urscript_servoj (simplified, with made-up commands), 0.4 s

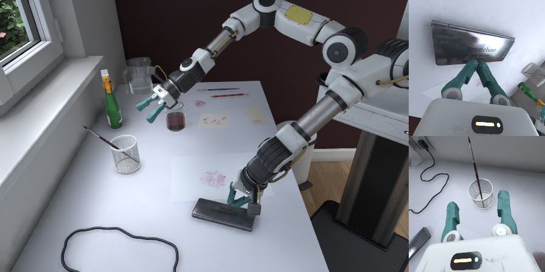R joints 87 69 59 92 25 -6 -89, 544 -545 177, 85 -21 -49, -24 -97 0, 72. L joints -39 70 -9 62 42 31 30, 538 -192 44, 20 -41 -89, 39 -80 45, 0. Torso joints 633. Camera 983 167 635, -57 -60 -56, -71 71 -3
right: servoj([1.5196, 1.2020, 1.0378, 1.6004, 0.4424, -0.1034, -1.5521])
right: rq_move(1)
left: servoj([-0.6739, 1.2135, -0.1578, 1.0761, 0.7410, 0.5374, 0.5213])
left: rq_move(255)
set_torso([0.633])

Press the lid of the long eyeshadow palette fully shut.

right: servoj([1.5231, 1.2028, 1.0397, 1.6031, 0.4406, -0.1046, -1.5526])
left: servoj([-0.6407, 0.9052, -0.1446, 1.4088, 0.7376, 0.5330, 0.4446])
left: rq_move(84)
